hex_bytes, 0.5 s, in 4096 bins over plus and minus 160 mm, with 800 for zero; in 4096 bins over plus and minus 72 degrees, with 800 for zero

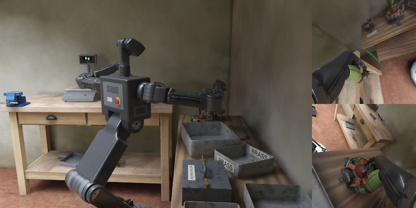R 307 444 1723, 0 100 0, -54 0 84, 48, tips 15 3 125, 18 88 125, 6 44 74, -10 40 66, -22 38 59. L -158 340 2030, 1 100 0, -98 1 -21, 0, tips 15 -36 124, 16 -58 125, 6 -43 75, -10 -40 66, -21 -39 59. Base. Camera 562, 0 21 98, 100 2 0

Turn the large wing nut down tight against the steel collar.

7DF7FF80180A7FD7F478E8008008007ED80F8078008008008008008008008008007FC7FC802800800800FFF800800800800800800800800800800800800800800800800800800
